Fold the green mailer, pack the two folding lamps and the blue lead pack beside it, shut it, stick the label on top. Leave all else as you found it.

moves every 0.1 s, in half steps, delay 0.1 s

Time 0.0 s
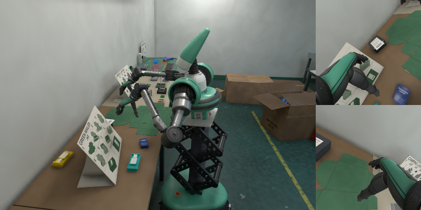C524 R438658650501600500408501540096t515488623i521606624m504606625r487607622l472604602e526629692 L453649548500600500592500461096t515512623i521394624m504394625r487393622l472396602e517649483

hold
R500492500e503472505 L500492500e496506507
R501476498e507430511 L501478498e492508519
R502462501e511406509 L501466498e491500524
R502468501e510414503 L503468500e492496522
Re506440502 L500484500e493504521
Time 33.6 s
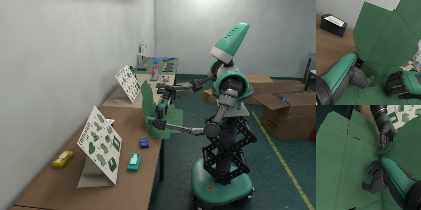C524 R512699642503598520440518422036t515521625i521571625m504573625r488573622l472575609e585657706 L487691614514536592599500485021t515469622i520432625m504434624r487435622l473433609e584672537

L497502500l500503500
L493502499t500498500i500504499
L492502501m500502500r500503500l500503500
Ri502528499 L492502501t499502501i500501500
L493502499l500502500
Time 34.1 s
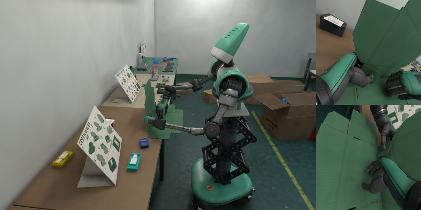C524 R512699643503598520440518422036t515521625i521571625m504573625r488573622l472575609e585657707 L487691614514536592599500485014t515467623i520437624m504438624r487439622l473437609e583672538

Lt500500501r500502500
Ri502528499 Li500502500m500501500l500501500
Lt500498500l500501500
Lm500502500r500501500l500501500
L497502497t500499500i500501500m500501500
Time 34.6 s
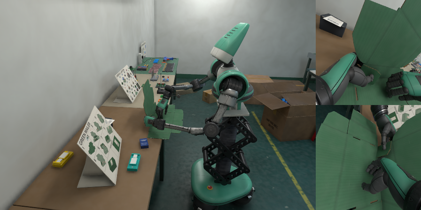C524 R512699642503598520440518422037t515521625i521573625m504573625r488573622l472575609e585657707 L486691614514536592599500485015t515468624i520437625m504439625r487441622l472439609e583672538

Ri502526500 L497502495t500501500i500499500m500499500r500499500l500499500
Ri502525500 L496502486t500502500m500498500r500498500l500498500
L493502476t500502500i500498500m500497500r500497500l500497500
Ri502524500 L492502465t500502500i500498500m500497500r500497500l500497500
Ri502523500 L492502457t500503500i500496500m500496500r500496500l500495500
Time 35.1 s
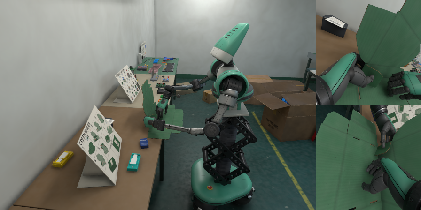C524 R511699642503598520440517422038t515521625i521575625m504573625r488573622l472575609e585657707 L486691610514536592599500485022t515471624i520433625m504436625r487439622l472437609e583671536

Ri502522500 L494502448t500511500i500490500m500490500r500491499l500489500
Ri502521500 L494502441t500515500i500485499m500488500r500486500l500487500
L493502427t500511500i500489499m500490500r500487500l500488500
Ri502519500 L492502418t500505500i500498500r500491500l500493500
Ri502517501 L480492424
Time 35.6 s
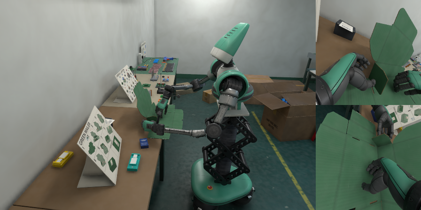C524 R511698642502598519440517422040t515521625i521578626m504573625r488573622l472575609e585657706 L484691593514536592599500485050t515485624i521419625m504422625r487423622l472420610e584669531

Ri502515501 L464478437
Ri503514501 L465478461
Ri503513500
Ri503512500
Ri503511500 L497502500
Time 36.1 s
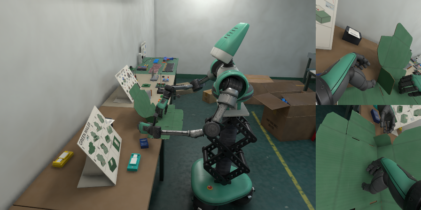C524 R511698642502598519440516422039t515521625i521577627m504573625r488573622l472575609e585657707 L479687585514536592599500485049t515485624i520421625m504422625r487421622l472420610e580666530

Ri503510500 L500500500499500502500t500501500i501499500m500499500r500499500l500498500
Ri503509500 L536494501492500516500t500506500i501494500m500493500r500493500l500492500e546508473
Ri502508500 L590486504481500536500t500511500i500489500m500488500r500488500l501491499
Ri502508500 L630478509474500551500
L643472512471502557500t500506500r500495500l500496499
Ri502507501 L643472512473502558500
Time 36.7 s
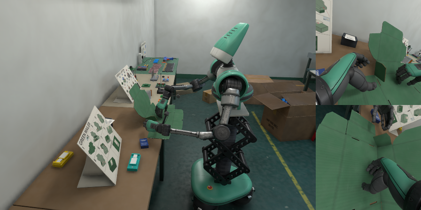C524 R511699642502598519439517422039t515521625i521576625m504573625r488573622l472575609e585657706 L498684585501551586596525484070t515495624i521411625m504410625r487410622l474413610e605669519

Ri502505501 L643476512473502558500
Ri502504501 L638484515474504556500
Ri502504501 L629496523477506553500
Ri502503501 L613516539481508552500
Ri502502501 L596538553483512548500
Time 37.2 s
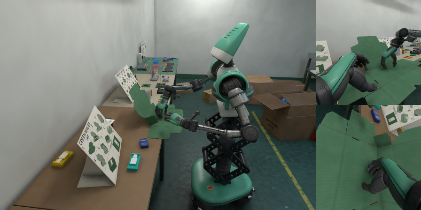C524 R511699642502598519439517422039t515521625i521576625m504573625r488573622l472575609e585657706 L532681588474563573572563471072t515497624i521410625m504410625r487409622l473409609e645666528

L584552562486514545500e575492585
Ri502501502 L578558562487514544500e555484553
Ri502500502 L556566554490512541500e522492518
Ri502500501 L525580542490512534500e486512501
Ri502500500 L490572531494508523500e462530505
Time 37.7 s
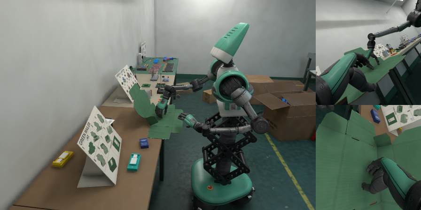C524 R511698642502598519439516422038t515521625i521575626m504573625r488573622l472575609e585657706 L551695602457558569540581457072t515497624i521410625m504410625r487409622l473409609e655665540

Ri502499500 L466550526497504513500
Ri502499500 L448528525498502506500
L438514524
Ri502498500 L449494518500500497500
L472472508499500494500
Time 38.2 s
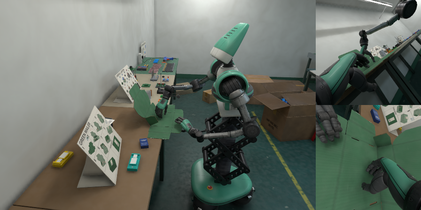C524 R510699642502598519439516422038t515521625i521575626m504573625r488573622l472575609e585657706 L540704609454555569531583454072t515497624i521410625m504410625r487409622l473409609e642674543

Ri502497501 L487458500503496487500
L490454497505494478500e500490474
Ri501497500 L485456496510490469500e494488464
Ri501496500 L480460496512488461500e481486445
L473470496514486455500e460482423
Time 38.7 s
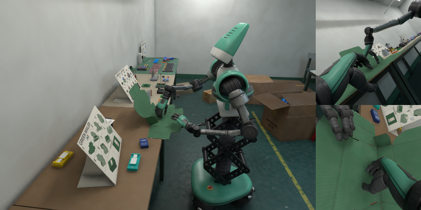C524 R510699641502598519439516422038t515521625i521574626m504573625r488573622l472575609e585657706 L536695609461560570548578460074t516499624i521410625m504410625r487409622l473409609e640671534

L468474495513486453500t499496501e435472402
Ri502495500 L468478495511488455500e427468409
L467480496512488461500t498495501e447484454
Ri502495499 L466482498512490466500e475512508
L460484501510492472500t498495500e487530538
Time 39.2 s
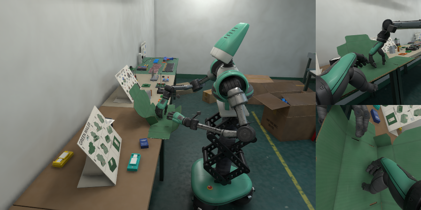C524 R510699641502598519439516422037t515521625i521573626m504573625r488573622l472575609e585657706 L529689608476564573578558475074t516499624i521410625m504410625r487409622l473409609e627668520

L455486504507492479500e482534547
Ri500498500 L451486506507492482500t499495500e475532546
L452486507507494482500e470528545
Ri500499501 L452486507507494485500t499491501e467526543
L458486507506494487500t500490501
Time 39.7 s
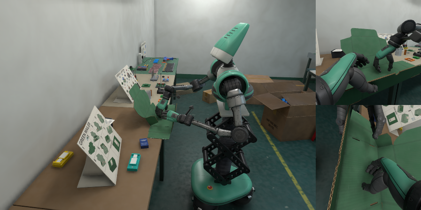C524 R511699641502598520440517422036t515521625i521570625m504573625r488573622l472575609e585657706 L519684610483562577588545484077t514501624i521410625m504410625r487409622l473409609e621675531

L475494505t500489501
Ri500500501 Lt501488501
Ri500501501
Lt501489500
Ri501502501 Lt501499500i500499500
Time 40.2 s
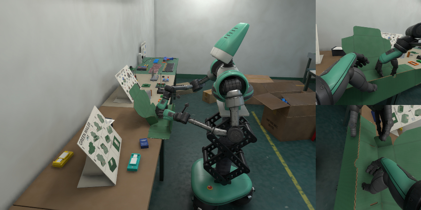C524 R511699641502598519440517422036t515521625i521570625m504573625r488573622l472575609e585657706 L515683610483561577590541487073t514498624i521410625m504410625r487409622l473409609e619677533

Lt500505500i500492499m500497500r500499500
Ri501502501 Lt500518498i500479494m500485497r500491498l499495498
Ri501503501 Lt501528491i500472489m500476493r500480495l499488495
Lt499527485i500474487m500468486r500469488l498475484
Lt500519486i500480487m500478489r500471485l498474481
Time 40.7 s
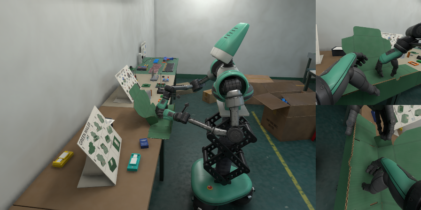C524 R511699641502598519440517422036t515521625i521570625m504573625r488573622l472575609e585657706 L515683610483561577590541487096t517523619i521385617m504390620r487394619l472402606e619677533

Ri500504501 Lt501510491m500488493l498478481
Lt497505494m500493495r500491494
hold
Lt495500498i500501500m500498498r500499500
Ri501505501 L489502501500502497500t495499500i500501501r500501500
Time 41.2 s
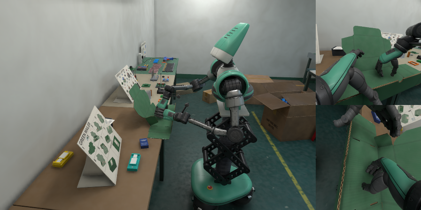C524 R511699641502598519440517422036t515521625i521571625m504573625r488573622l472575609e585657706 L515683610483561577590541487096t518538605i521370607m504370608r487369605l470376585e619677534

L476502504501500493500t494499501m500501501
L468502504499500489500t495498501
L465502505499500489500t495498501
L466502503498502490500
Ri501505501 L466502503498502490500t498498502
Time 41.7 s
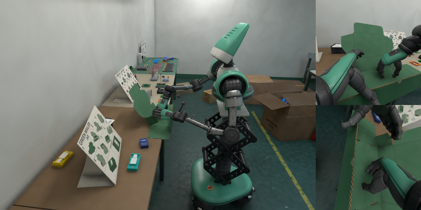C524 R511699641502598519440517422036t515521625i521571625m504573625r488573622l472575609e585657706 L509683611488563577593534487096t513537605i521371608m504371609r487370605l470376584e612678537

L472506503499500486500t499498502
Ri501506501 L482512503497500482500t499498502
L490512502497500485500t500498502
hold
Ri500506501
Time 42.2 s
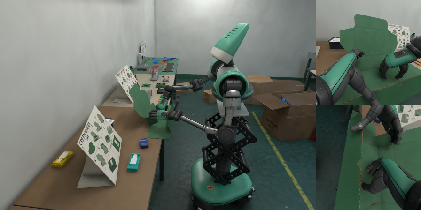C524 R511699641502598519440517422036t515521625i521571625m504573625r488573622l472575609e585657706 L505685612496565576597522486096t513536607i521371608m504371609r487370605l470376584e606678538

Lt500498501r500500501
Lm500501500l500501501
Ri501506501 L503502500t501498501r500505505l501504505
Ri501507501 L510502498t501495504i500502502m500502501r500501501
L518504497500500497500r500502501
L521506497i500502501r499502501
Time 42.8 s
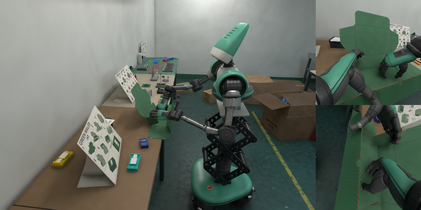C524 R511699641502598519440517422036t515521625i521572625m504573625r488573622l472575609e585657706 L508685611496565576597522486096t516534609i521373609m504373610r488371606l471379589e608678538

L523508498499502494500t500496503i500502501m500501501r499502501l501501501
Ri501507502 L523510498499502492500l501502502
L523512498499500492500t499497502i500501501m500501501
L523516498499500492500i500501501m500501501r499501500
L516516500499500492500t499497502i500501501m500501501
